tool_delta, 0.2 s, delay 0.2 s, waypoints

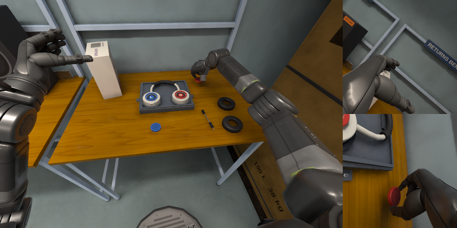R 170 429 690, 28 88 38, -80 0 60, 26, tips 15 17 124, 15 71 125, 6 44 67, -10 40 60, -21 40 54. L -254 135 361, 59 1 81, 77 31 -56, 96, tips 15 12 123, 21 -106 124, 4 -106 125, -13 -107 122, -28 -104 102. Base. Camera 491, 1 73 68, 100 -1 0

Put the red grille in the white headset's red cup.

R596501393487501475485t500511499i502490498m500501496r500501497l500502497 L499500500 B500499500
